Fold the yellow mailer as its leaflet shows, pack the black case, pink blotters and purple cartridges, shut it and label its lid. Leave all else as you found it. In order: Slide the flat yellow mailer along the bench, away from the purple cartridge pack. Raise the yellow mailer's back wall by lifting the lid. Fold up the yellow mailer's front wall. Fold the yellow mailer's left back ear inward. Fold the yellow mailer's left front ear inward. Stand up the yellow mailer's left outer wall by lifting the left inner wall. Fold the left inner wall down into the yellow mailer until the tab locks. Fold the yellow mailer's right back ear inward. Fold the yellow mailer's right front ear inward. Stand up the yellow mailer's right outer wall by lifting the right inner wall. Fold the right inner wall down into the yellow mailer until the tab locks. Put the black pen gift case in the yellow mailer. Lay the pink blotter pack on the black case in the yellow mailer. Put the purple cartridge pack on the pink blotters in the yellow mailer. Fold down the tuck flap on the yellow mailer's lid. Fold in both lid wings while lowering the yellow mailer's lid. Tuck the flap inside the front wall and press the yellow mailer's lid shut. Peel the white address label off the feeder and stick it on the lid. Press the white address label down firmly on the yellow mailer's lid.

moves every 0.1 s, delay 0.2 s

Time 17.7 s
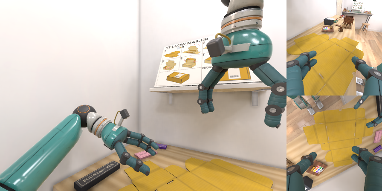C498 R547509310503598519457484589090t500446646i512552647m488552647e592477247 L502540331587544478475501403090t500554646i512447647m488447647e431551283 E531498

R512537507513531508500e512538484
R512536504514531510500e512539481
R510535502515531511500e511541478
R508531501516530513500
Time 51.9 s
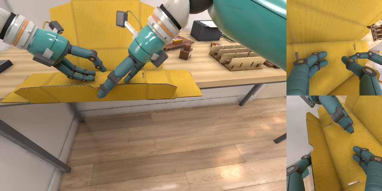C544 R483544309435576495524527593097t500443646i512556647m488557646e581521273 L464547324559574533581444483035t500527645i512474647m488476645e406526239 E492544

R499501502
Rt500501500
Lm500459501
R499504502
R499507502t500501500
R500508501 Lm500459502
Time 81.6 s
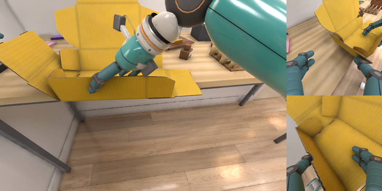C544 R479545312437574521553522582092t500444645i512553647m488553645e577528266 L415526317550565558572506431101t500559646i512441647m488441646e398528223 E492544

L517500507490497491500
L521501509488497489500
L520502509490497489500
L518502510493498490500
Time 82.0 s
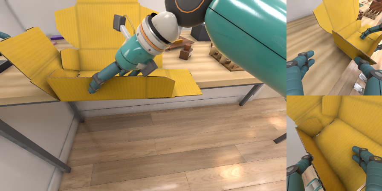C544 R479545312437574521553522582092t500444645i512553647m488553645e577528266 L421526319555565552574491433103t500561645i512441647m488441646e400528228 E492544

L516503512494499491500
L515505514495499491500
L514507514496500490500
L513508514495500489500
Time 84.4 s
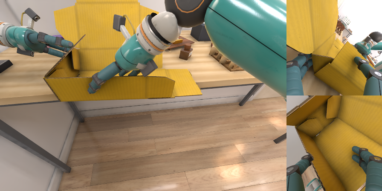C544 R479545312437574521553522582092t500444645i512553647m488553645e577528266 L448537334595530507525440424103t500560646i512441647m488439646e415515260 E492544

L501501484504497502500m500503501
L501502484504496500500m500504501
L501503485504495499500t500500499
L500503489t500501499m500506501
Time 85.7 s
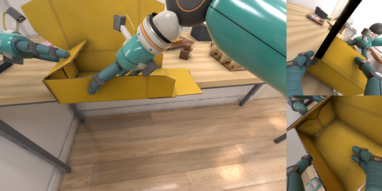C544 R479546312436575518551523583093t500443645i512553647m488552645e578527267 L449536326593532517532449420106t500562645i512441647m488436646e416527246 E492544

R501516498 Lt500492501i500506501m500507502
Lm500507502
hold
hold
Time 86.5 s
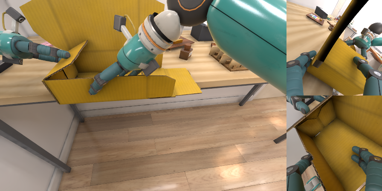C544 R479546312436575518550523584092t500443645i512553647m488551645e578527267 L449536325593533517533449420100t500558646i512446648m488435646e416527245 E492544

L501504492505493509500t500502500
L501505493505494510500i500498499
L502506495506496512500t500499500i500500499m500506501
L502507497507497513500t500494501i500504500m500510502
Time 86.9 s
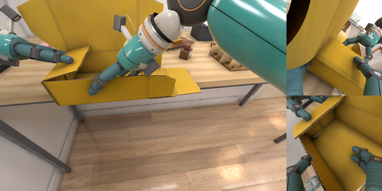C544 R479546311436575517549523584093t500442645i512553647m488551645e578527267 L449538323587542527544460420103t500559646i512443647m488434646e417532238 E492544

L500507499505497512500t500485501i500511501m500518502
L499507500503498511500t500475500i500519501m500525503
R500516499493501500500 L499507501503498510500t500475499i500518500m500525502
L499506501502498509500t500480498i500517499m500525501
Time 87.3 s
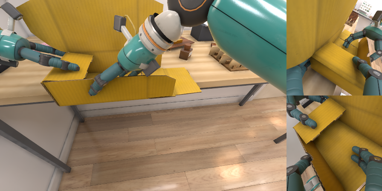C544 R479546311436575517549522584093t500442645i512553647m488551645e578527267 L450540323578553533552475418088t500549647i512450648m488439647e416533235 E492544

L499505501500498507500t500486498i500515499m500523500
L499504501499498505500t500491498i500513499m500521499
Lt500496499m500517499
L499503498t500504500i500504499m500511499
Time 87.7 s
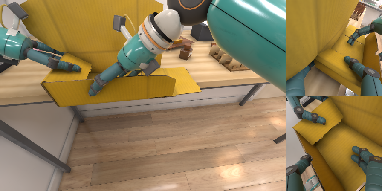C544 R479546311436575516548522585093t500441645i512553647m488550645e578526267 L449541324571560536556483419061t500532645i512459647m488449648e416533235 E492544

Lt500509500i500500499m500506499
Lt500511501i500497500m500504500
Lt500510500i500496500m500503499
Lt500508500i500496500m500502500
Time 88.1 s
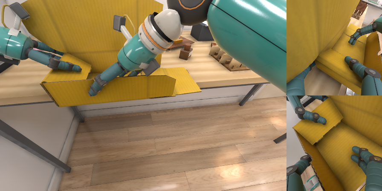C544 R479546311436575516548522585093t500441645i512553647m488550645e578526267 L449541324571560536556483419068t500539646i512458646m488449647e416533235 E492544

L498502498499499501500
L497502499499498504500t500501500i500499500m500500499e502501498
L496504499498496508500t500495500i500504500m500503500
L495504499498495510500t500489500i500508500m500508501
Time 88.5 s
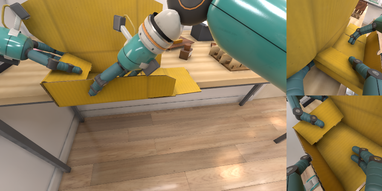C544 R479546311436575516548522585093t500441645i512553647m488550645e578526268 L449542324569562536557484419079t500546646i512455646m488446647e416533235 E492544

L495504499498495511500t500484498i500513499m500513501
L495503500499495510500t500484498i500513499m500514501
L496503500499494510500t500488498m500512500
L496503500500493509500t500485497i500516498m500515500
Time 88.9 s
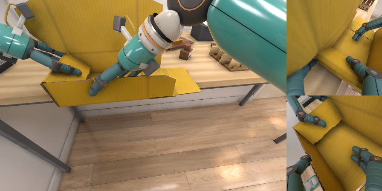C544 R479546311436575516548522585094t500441645i512553647m488550645e578527267 L448543324557572539563491423063t500535645i512459647m488452647e415533235 E492544

L497502500501493508500t500491498i500513498m500508499
L497501499501491507500t500489498i500518498m500510499
L497501499500489507500t500497500i500512498m500504499
L498500500500488506500t500502501i500509499m500499500
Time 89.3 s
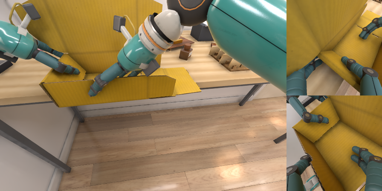C544 R479546311436575516548522585094t500441645i512553647m488550645e578526267 L447544325545577545571499430045t500525643i512463647m488464647e416534233 E492544

L498500500500488506500m500497500
L499500499501488506500t500497500i500510498m500501500
L499500499501489506500t500493498i500512497m500504499
L499501499501489506500t500490497i500514497m500507499
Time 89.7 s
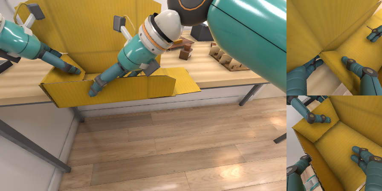C544 R479546311436575516547522585094t500441644i512553647m488550645e578526267 L446544325531580551581505442045t500527644i512465647m488464646e418535232 E492544

L498500500501488505500t500493498m500504499
L499500499501488504500t500492499i500517497m500506500
L499500499501487504500i500517496
L499500499501486505500t500487496i500522494m500510498
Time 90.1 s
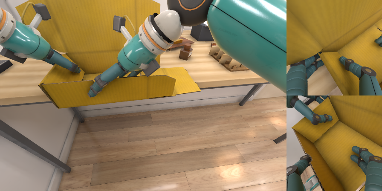C544 R479546311436575516547522585094t500440644i512553647m488550645e578526267 L446544326518581556589512455034t500520643i512468647m488470645e422536232 E492544

L500500499501486505500
L501500499501485506500t500489497i500521495m500508498
L501499499501484505500t500498500i500516496m500502500
R499515501493504501500 L502499499501484503500t500504502i500512497m500498501
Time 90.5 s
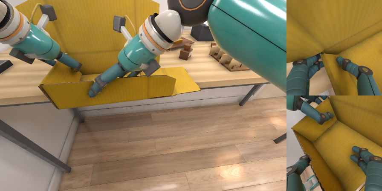C544 R479546311436575516547522586095t500439644i512553647m488549645e579526267 L446545326500581558594519473019t500512641i512473647m488478644e427537233 E492544

L502499499500485501500t500507503i500509497m500495501
L503502499499484498500t500508503i500507497m500494501
L503505499499483495500m500494501
L503508499499485494500t500504501i500507498m500495501
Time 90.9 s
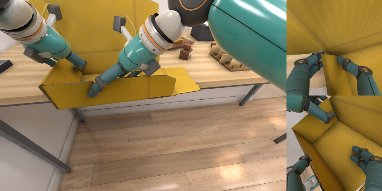C544 R479546311436575516547522586095t500439644i512553647m488549645e579526267 L446545327486582556598521494027t500517644i512473648m488475645e433537236 E492544

R499516501 L503509500499489494500t500501501m500497501
R500516501 L502508501500493495500t500494499i500510498m500503500
L500507502500497497500t500487495i500515496m500509498
L499506501500499498500t500484493i500518495m500512497
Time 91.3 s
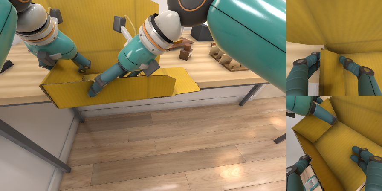C544 R479546311436575516547522585095t500439644i512553647m488550645e579527267 L447547327483583553599514510031t500520645i512473647m488471646e439538236 E492544

L499504501500500498500t500490496m500508498
L500504501500500498500t500495499i500516496m500505499
L500503501500500497500i500516496m500505499
L499502501500500494500t500490497i500521494m500510498
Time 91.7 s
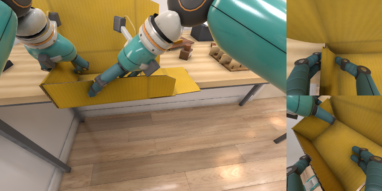C544 R479546311436575516547522585095t500439644i512553647m488550645e579527267 L446548327484583553599512511014t500510641i512478646m488479644e439538235 E492544

L499502501501500490500t500489495i500521493m500510497
L499502501501500485500t500486494i500521493m500510497e497503494
L498501501501501482500i500521493m500510497
L498501501501501480500m500510497
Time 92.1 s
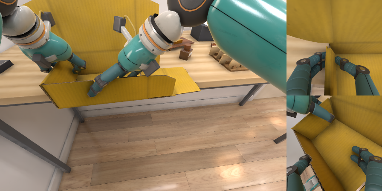C544 R479546311436575516547522585095t500439644i512553647m488550645e579527267 L445548327494584554599499511007t500507641i512483645m488483643e438539233 E492544

L499500501502500480500t500488494m500510497
L500500501502500484500t500487493
L500500501501500488500t500486493i500516495
L501500501
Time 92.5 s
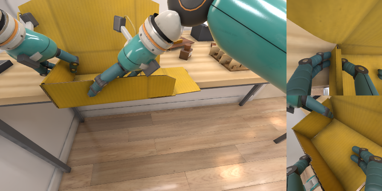C544 R479546311436575516547522585095t500439644i512553647m488550645e579527267 L444548326516581556596475510005t500508642i512487645m488485643e438539231 E492544

L502500501500500497500
L502500501
Lt500484491
hold
hold
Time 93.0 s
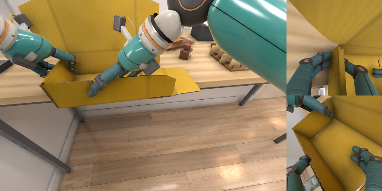C544 R479546311436575516548522585095t500439644i512553647m488550645e579527267 L443548326520580556595470510005t500508643i512487645m488484644e438539231 E492544

R501516500493501501500
R502516500493498501500
R503517499493496500500
R503517499494495500500
R503516498494495501500
R502516498
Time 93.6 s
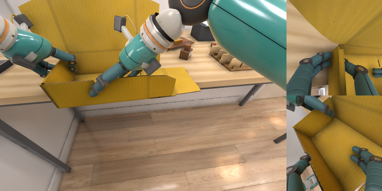C544 R480546311435575513544523587093t500441645i512553647m488549645e579525269 L444548326520580556595470510005t500508643i512487645m488484644e438539231 E492544

hold
hold
R501510497
R501505496
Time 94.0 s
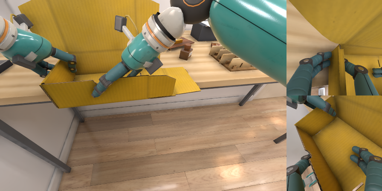C544 R480546311435575511540523589091t500443645i512553647m488548645e580525269 L444548326520580556595470510005t500508643i512487645m488484644e438539231 E492544

R501502497
R501501498t500501500
R501501501t500499501i500502500m500504501 L501500503
R500502504497501500500t500498500i500503499 L500500506500501499500
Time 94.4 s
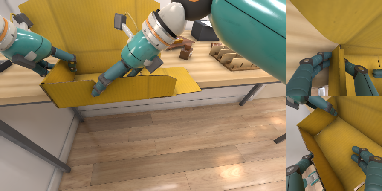C544 R480545310435575508540525588091t500445645i512553647m488552646e580525269 L444547326520580556595470510005t500508643i512487645m488485644e439539231 E492544

R498503507498502500500t500498500m500504500 L499500509
R498503508 L498500511500501499500
R498504507499501501500m500505500 L498501510500501499500
R499504506499501500500m500506500 L498501507500501499500t500483490i500513495
